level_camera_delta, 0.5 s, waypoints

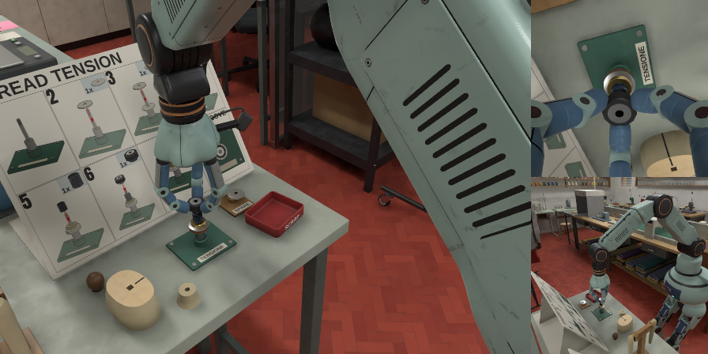R -115 431 548, 0 100 1, -3 1 -100, 21, tips 0 -19 147, 16 9 146, -15 9 146. Base. Camera 527, -1 58 82, 100 1 0

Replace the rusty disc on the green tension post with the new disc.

R500496500500456500486t500509496i490493495m510494495 B500500500
